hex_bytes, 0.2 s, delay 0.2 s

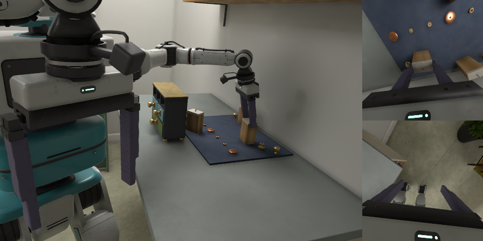R -116 237 319, 0 100 0, -70 0 -72, 128. L 303 396 1061, 23 97 4, -17 0 99, 63. Base. Camera 497, 2 36 93, 100 -6 0

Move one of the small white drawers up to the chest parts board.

80080080080080080000080780C819800800800990800800800
